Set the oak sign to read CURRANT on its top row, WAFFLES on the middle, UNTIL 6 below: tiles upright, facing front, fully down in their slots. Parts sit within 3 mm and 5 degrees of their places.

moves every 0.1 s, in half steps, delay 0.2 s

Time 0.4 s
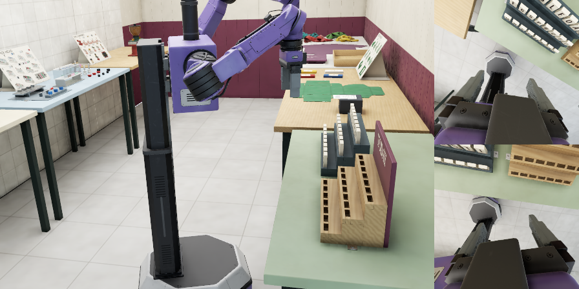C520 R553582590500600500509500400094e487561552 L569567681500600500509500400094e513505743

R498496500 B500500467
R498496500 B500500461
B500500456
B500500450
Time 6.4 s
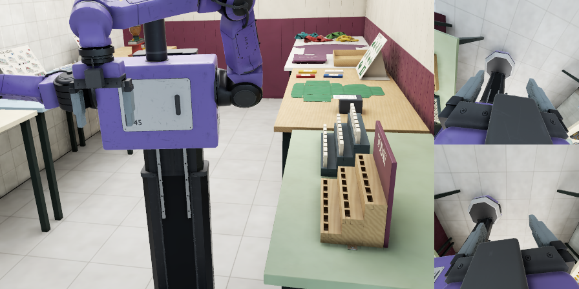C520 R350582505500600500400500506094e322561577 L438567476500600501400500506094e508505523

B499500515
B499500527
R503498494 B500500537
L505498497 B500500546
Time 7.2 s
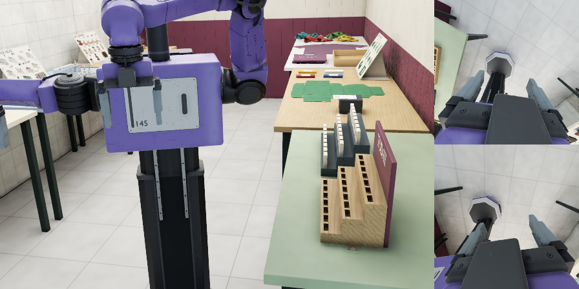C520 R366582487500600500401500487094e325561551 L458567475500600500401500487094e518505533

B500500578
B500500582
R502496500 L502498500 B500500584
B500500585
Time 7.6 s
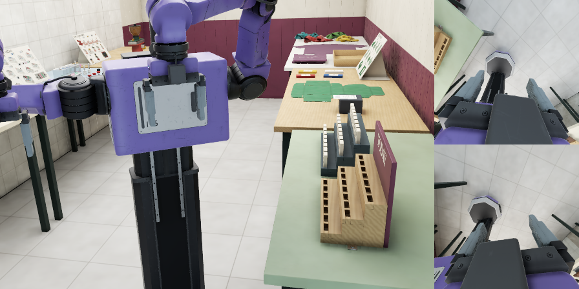C520 R389582469500600500406500465094e335561523 L481567478500600500406500465094e527505548

B500500584
B500500583
B500500580
R500498502 B500500576
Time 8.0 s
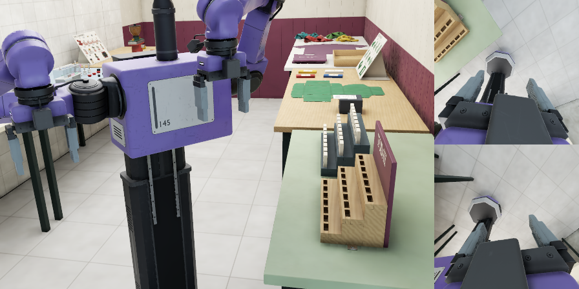C520 R419582456500600500417500444094e353561495 L506567487500600500417500444094e533505566

B500500570
B500500563
B500500555
L498498500 B500500547
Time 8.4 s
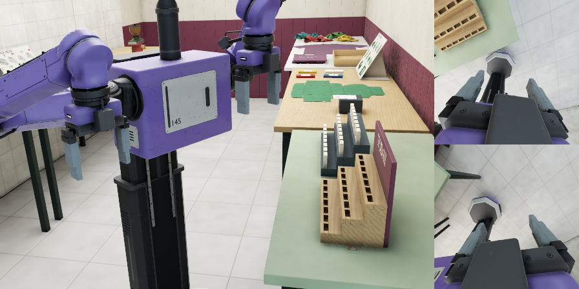C520 R445582451500600500431500428094e373561476 L524567499499600500431500428094e535505582

B500500538
R498498500 B500500528
B500500518
R496496499 B500500508
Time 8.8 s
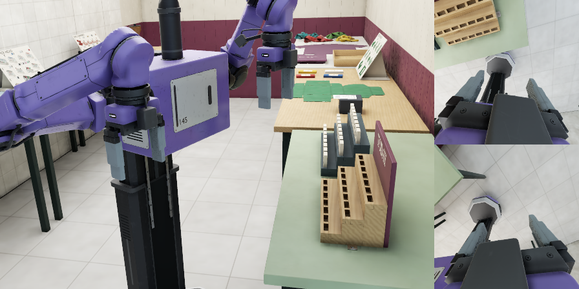C520 R460582450500600500439500420094e386561467 L533567508500600500440500420094e534505591

L496498497
hold
hold
R500498502
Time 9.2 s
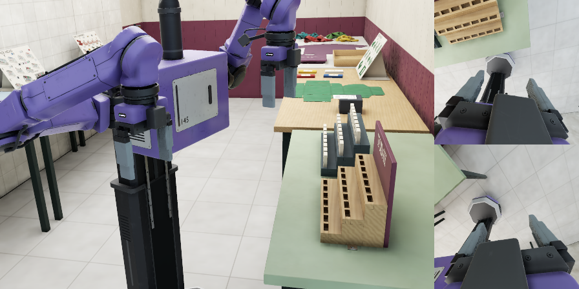C520 R462582450500600500441500420094e387561466 L534567508500600500441500419094e533505592

hold
hold
L500496502
hold
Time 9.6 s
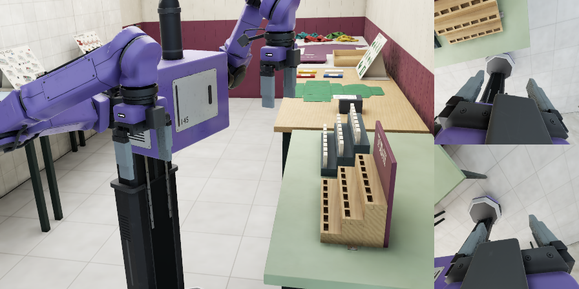C520 R462582451500600500440500420094e387561466 L534567508500600500441500420094e533505592

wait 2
L511502529498500498460
L523506560499498496460
L536510595497498493460e522478594
L544512617498498491462e545492615
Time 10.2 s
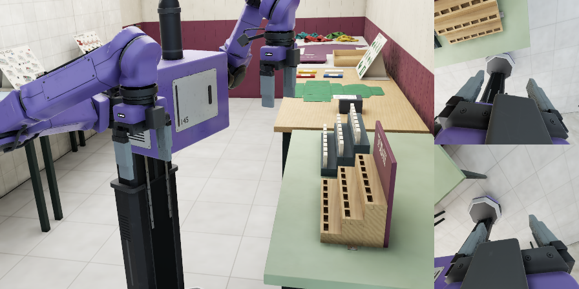C520 R462582450500600500440500420094e387561466 L534567510500600500441500420079e534504596

L550514628498498491500e571512626
L552516630500498492500e584534631
L552516630500498492500e584550631
L552516630500498490500e576562633
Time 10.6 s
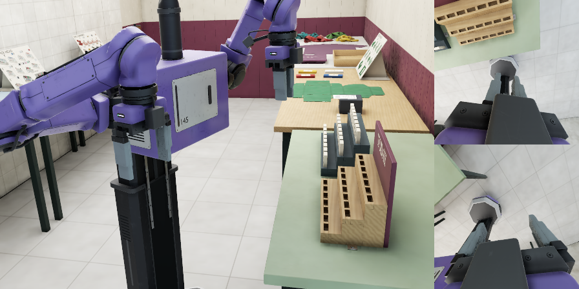C520 R461582451500600500440500420094e387561466 L540569527504600498442501419026e540503611

L550514630498498489500e568578632
L550514630498496487500e556588631
L552516630498496487500e546604627
L552516630498496487500e535618625
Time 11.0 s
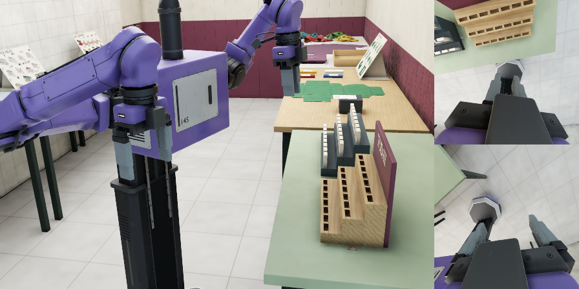C520 R462582451500600500441501420094e387561466 L550573551510599496442503418026e556517639

L552516630500496488500e523632621
L552514630500496488500e506640613
L552516630500496488500e490646604
L552516630500496488500e473650597
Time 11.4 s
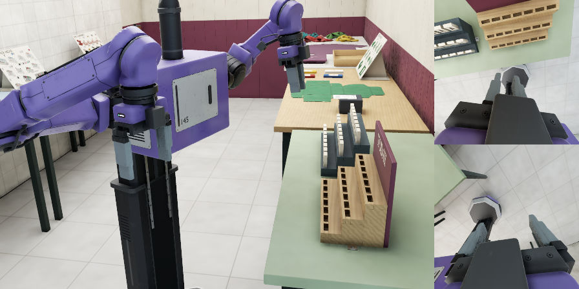C520 R462582451500600500440500420094e387561466 L557575570516599494444504417026e560532656

L554516631498496487500
L552514630498496487500e443652572
L552514630500496488500e427638561
L552516632500496488500e406616555
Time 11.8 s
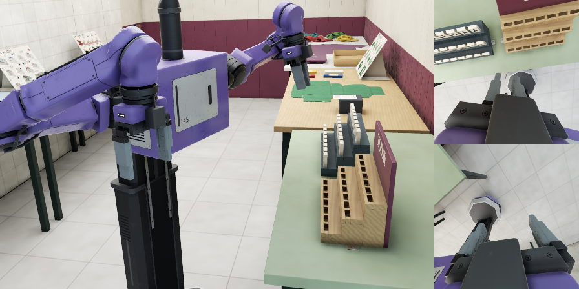C520 R462582451500600500441500420094e387561466 L567578595524597492446506416026e554565676

L553516633500494488500e392594550
L553514635500494490500e390580540
L553514637502494490500e395568528
L551514636502496490500e403564518
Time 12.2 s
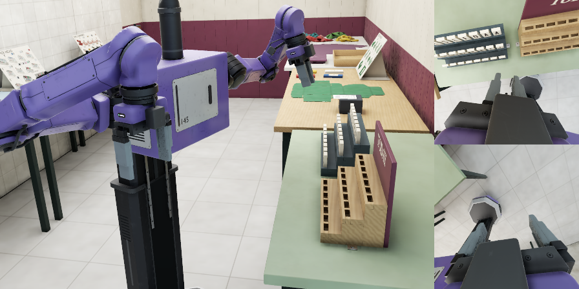C520 R462582451500600500440500420094e387561466 L574581613529595490447508415026e542580683

L551516634502496490500e415558508
L551516634500496490500e427552500
L551514634500496490500e442546495
L550514632500496490500e457538492
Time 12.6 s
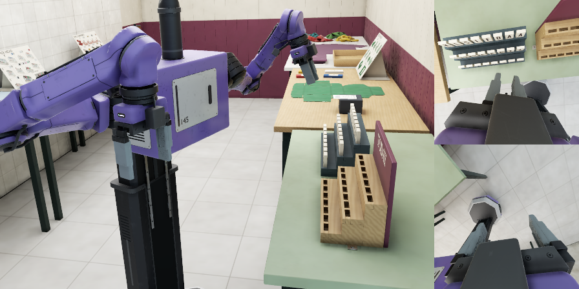C520 R462582451500600500441500420094e387561466 L584584638536593490450510414026e523593686

L544512619500498492500e469530492
L536512599500498492500e479522492
L524506566e487512495
hold
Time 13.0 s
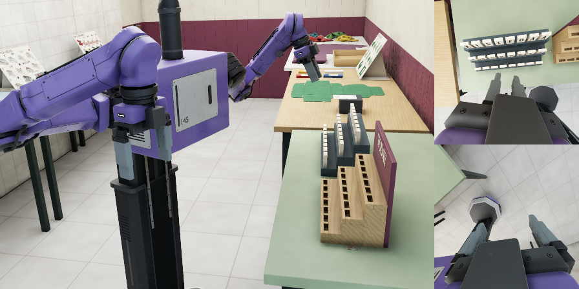C520 R462582451500600500441500420094e387561466 L592587659540591489452511413026e517599685

hold
hold
hold
hold
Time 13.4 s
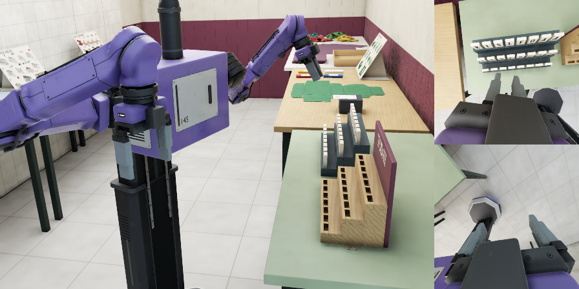C520 R462582451500600500440500420094e387561466 L594587665542590490452512413026e516599685

hold
hold
L500496500
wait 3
L505508485504510503500
L510520469507520505500e503492505
L515528456509530508500e505486507
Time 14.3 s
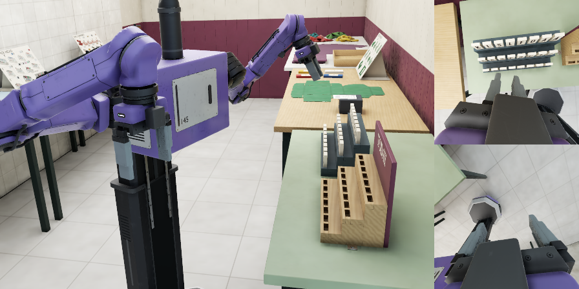C520 R462582451500600500441500420094e387561466 L594588664542590490452513413026e516599685

L515532452511534508500e507482507
L514532452511536508500
L514532452511538508500
L514532452510540510500
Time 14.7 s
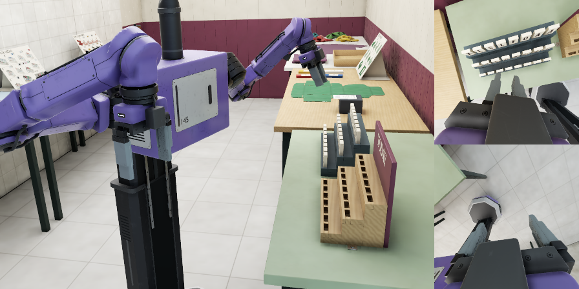C520 R462582451500600500441500420094e387561466 L596592658537592488438515423026e517597686

L514532452512542511500
L513532454512544511500
L513532454512544511500
L513530454512544511500
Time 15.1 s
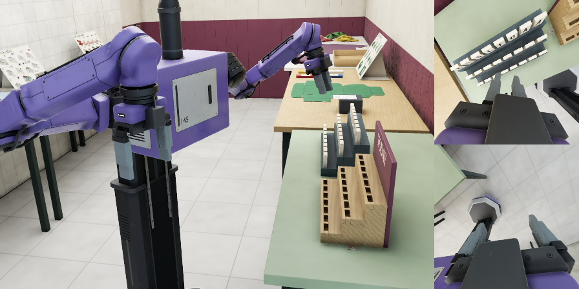C520 R462582451500600500441500420094e387561466 L599598650528595487421515441026e521595686

L513530454514544511500
L513532454514544511500e542486492
L513532456514544511500e543490488
L513532456512544511500
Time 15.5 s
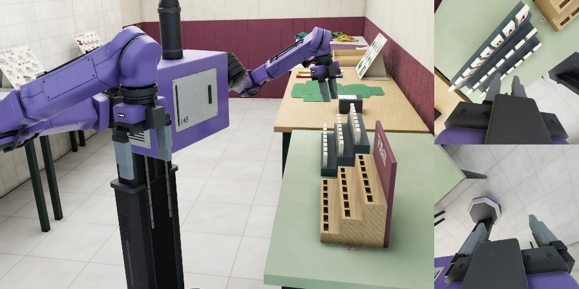C520 R462582451500600500440500420094e387561466 L601605641517598489406513467026e530592685

L513532456512542511500
L512534458510542510500
L512536458510540510500
L514536460511538508500
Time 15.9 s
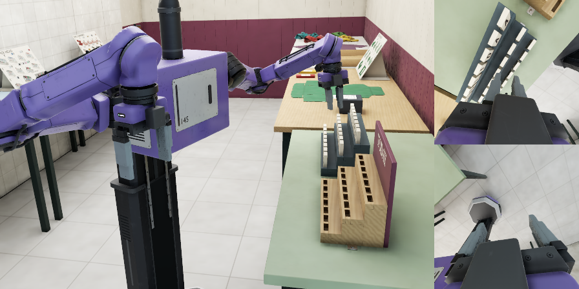C520 R462582451500600500440500420094e387561466 L603611633508599493401508493026e537589683

L514538460511536508500
L514538462509532506500
L511542465507526505500
L509546473504518503500
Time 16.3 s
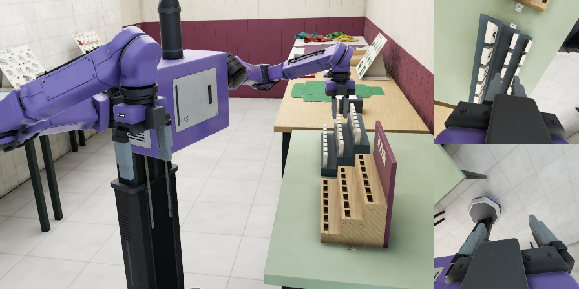C520 R462582451500600500441500420094e387561466 L606617627502600498401502515026e544584681

L505548483
L504534491
L501518496
hold
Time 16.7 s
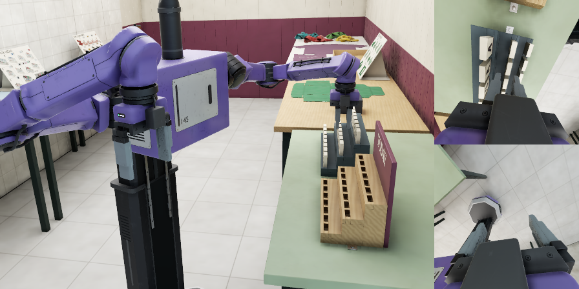C520 R462582451500600500440500420094e387561466 L607625623500600500403500523026e546583679

hold
hold
L495520493e498512498
L492544486e499518496
L492552486
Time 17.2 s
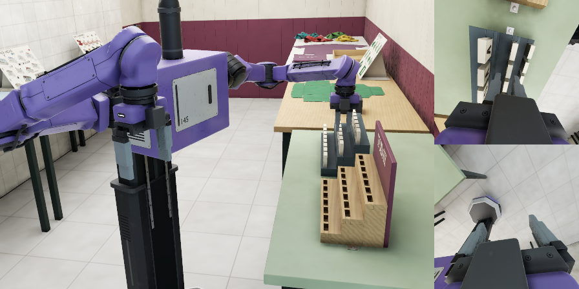C520 R462582451500600500440500420094e387561466 L607626623500600500403500523026e546583679

L496544491
L498526498500500500500
hold
hold
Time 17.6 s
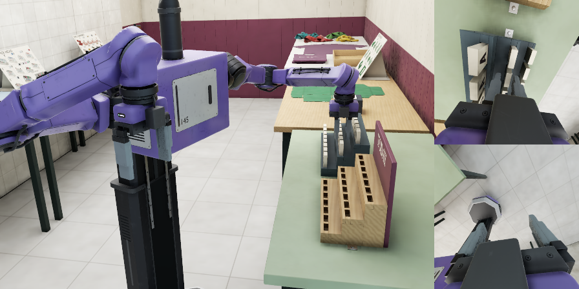C520 R462582451500600500441500420094e387561466 L606634621500600500403500523026e546586679

hold
L498498500500500500474
hold
hold
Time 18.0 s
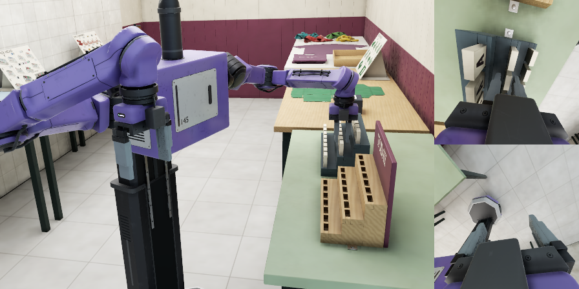C520 R462582451500600500441500420094e387561466 L606635621500600500403500523015e546586679

hold
L502494500
L500474500
L500448500
L501414496
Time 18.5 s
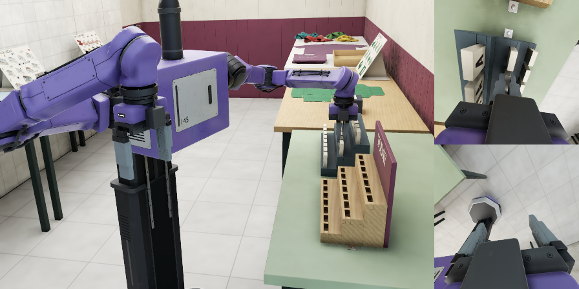C520 R462582451500600500441500420094e387561466 L606635621500600500403500523011e546586679

L498392487
L496380467
L491386441
L487414408
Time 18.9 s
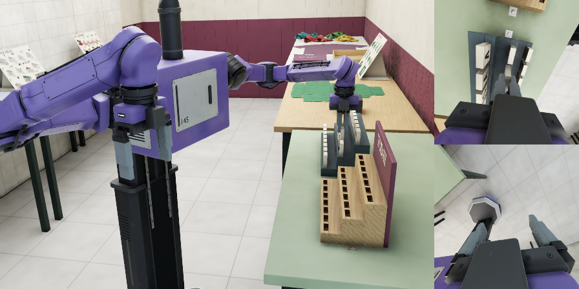C520 R462582451500600500440500420094e387561466 L606621620501600500403501523011e549579679

L482448382
L481478368
L480496362
L481502360
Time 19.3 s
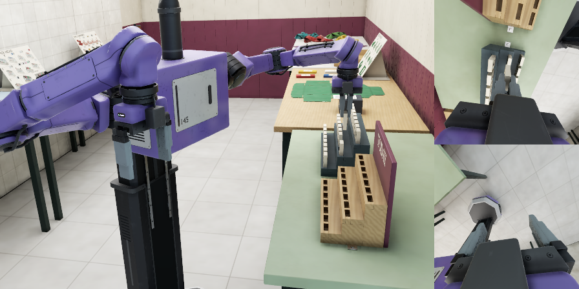C520 R462582451500600500440500420094e387561466 L604608605500600501403500523011e559562671

L479506357
L479504357496500499500
L479504357494502497500
L481504358493502497500
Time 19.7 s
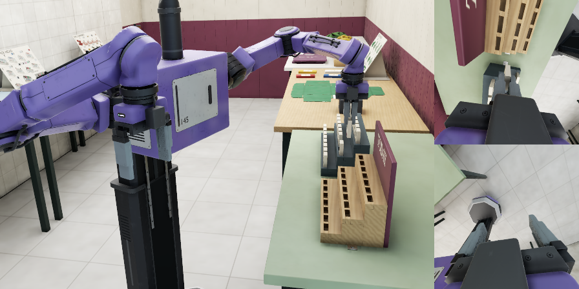C520 R462582451500600500441500420094e387561466 L601608584500600502403499522011e565548659

L481506358493500495500e527468383
L481504356491500494500e521478382
L481504356491500494500e515486381
L483504356491500494500e507492379
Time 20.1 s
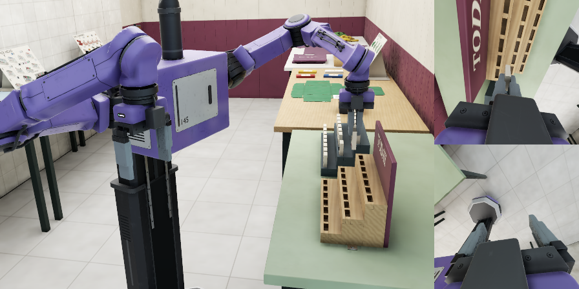C520 R462582451500600500441500420094e387561466 L597609558502600500403502523011e572537634

L483506358491500492500e501498378
L483506358491500492500e495506379
L483506358491500492500e489512380
L484508364491500492500e482518382
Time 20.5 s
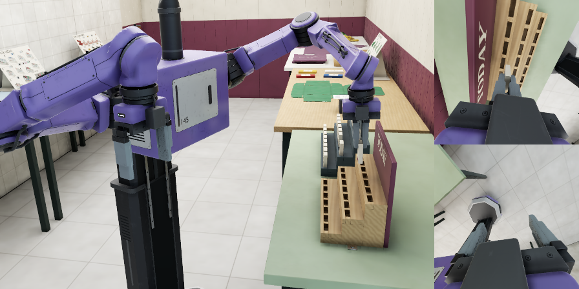C520 R462582451500600500440500420094e387561466 L594610534505600496403506522011e573536613

L484512375e478524392
L487516398493502495500
L491518421
L497520453495500495500
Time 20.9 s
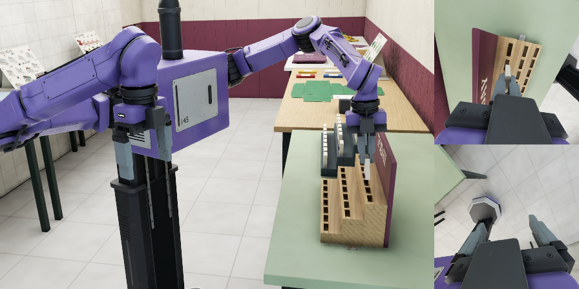C520 R462582450500600500440500420094e387561466 L591612511508599493403510522011e569540594

L500520478
L503514494498500498500
hold
hold
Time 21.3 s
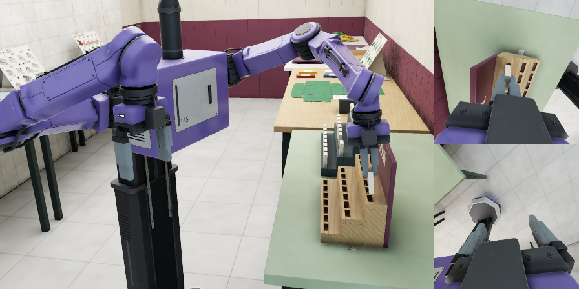C520 R462582450500600500440500420094e387561466 L590615503510599491403512522011e568542589

hold
hold
L502502502
L502506502
L502512502
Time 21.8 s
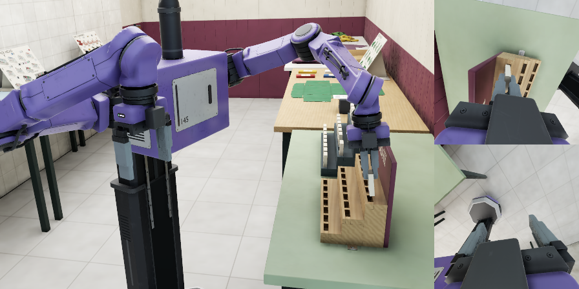C520 R462582451500600500440500420094e387561466 L590617503510599490403512523011e568542589

L502512502
L500512502
L500510502
L497508504
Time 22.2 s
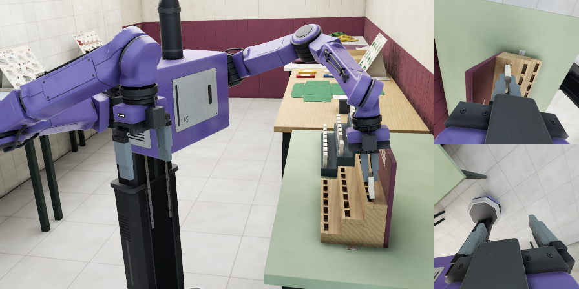C520 R462582451500600500440500420094e387561466 L590619504510599490403512523011e568543589

L497504507
L497504507502498502500
L500504502505498505500
L502508498509500508500
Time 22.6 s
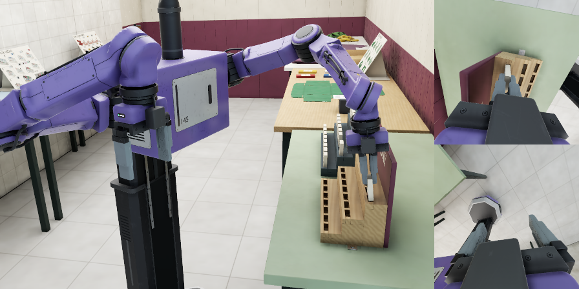C520 R462582450500600500440500420094e387561466 L590620504510599490403512522011e569543589

L505512497512500511500
L507512497512500511500
L507510497510500510500
L505508497508500510500
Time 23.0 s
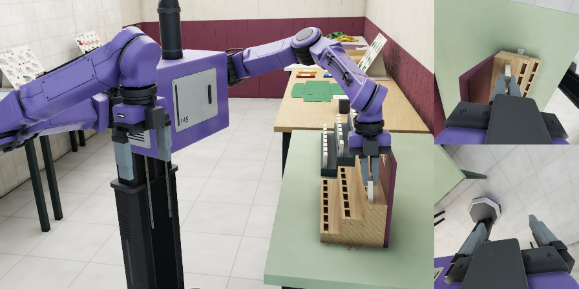C520 R461582450500600500440500420094e387561466 L590622504506600495403507523011e568545587

L504508499
L502508498504500503500
hold
hold
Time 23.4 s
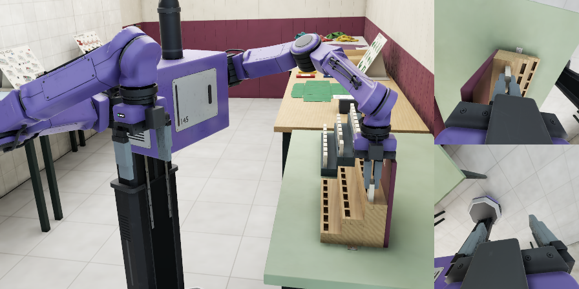C520 R462582451500600500441500420094e387561466 L591623503500600499403500523011e567549582

hold
L502498500500500500515
hold
hold
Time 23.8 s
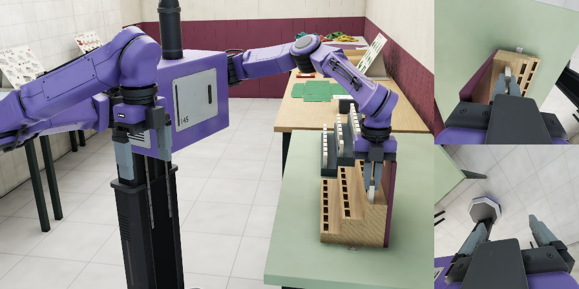C520 R462582451500600500441500420094e387561466 L591624503500600500403500523012e566550581

hold
hold
L499484504
L500462508
L504450533e513468539
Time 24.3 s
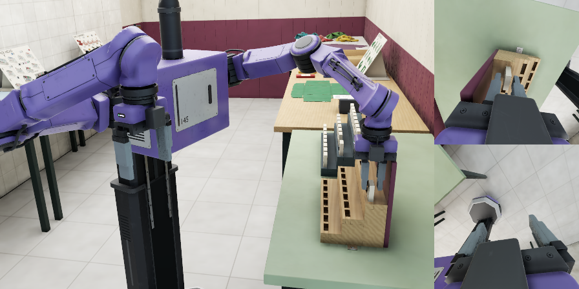C520 R462582451500600500441500420094e387561466 L591624503500600500403500523026e566550581

L505452570e528460577
L507468609
L509484632
L508498644
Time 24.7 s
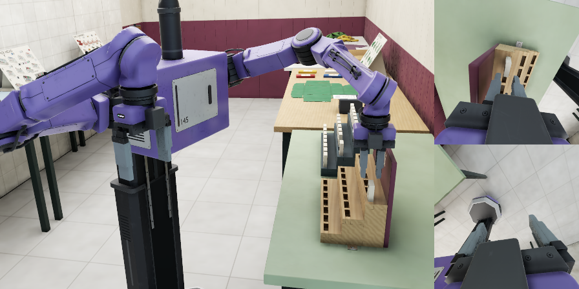C520 R461582450500600500441500420094e387561466 L592616512501600500403501523026e570544592

L508506646e524486639
L508510648e515498642
L508512646e507508640
L510514649e497514638
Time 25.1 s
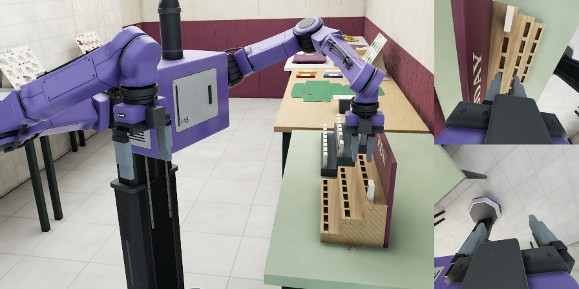C520 R462582451500600500441500420094e387561466 L593617536500600499403501523026e574540616

L510514649e487522638
L510516649e479534639
L508516648e469546637
L508516648e459560635
